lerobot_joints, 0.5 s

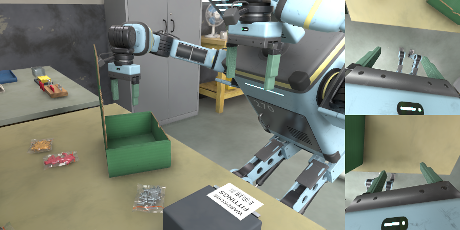R joints 148 38 -93 82 103 -97 23, 618 -233 855, 4 3 -100, 38 -93 -1, 90. L joints 164 38 -84 99 -57 111 -111, 462 181 998, 0 0 -100, 0 -100 0, 110. Torso joints 185. Base. Camera 900 612 1143, -45 -81 -37, -87 49 0
{"right_j1.pos": 148.0, "right_j2.pos": 37.8, "right_j3.pos": -92.9, "right_j4.pos": 82.1, "right_j5.pos": 102.5, "right_j6.pos": -96.8, "right_j7.pos": 22.8, "right_grip.pos": 82, "left_j1.pos": 164.4, "left_j2.pos": 38.0, "left_j3.pos": -83.6, "left_j4.pos": 98.8, "left_j5.pos": -57.2, "left_j6.pos": 111.3, "left_j7.pos": -111.2, "left_grip.pos": 100, "t1.pos": 184.7, "forward.pos": 0.0, "left.pos": 0.0, "turn_left.pos": 0.0}

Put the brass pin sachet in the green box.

{"right_j1.pos": 142.6, "right_j2.pos": 33.3, "right_j3.pos": -92.7, "right_j4.pos": 67.1, "right_j5.pos": 99.0, "right_j6.pos": -92.1, "right_j7.pos": -7.6, "right_grip.pos": 82, "left_j1.pos": 164.3, "left_j2.pos": 38.0, "left_j3.pos": -83.6, "left_j4.pos": 98.9, "left_j5.pos": -57.2, "left_j6.pos": 111.2, "left_j7.pos": -111.2, "left_grip.pos": 100, "t1.pos": 185.5, "forward.pos": 0.0, "left.pos": 0.0, "turn_left.pos": 0.0}
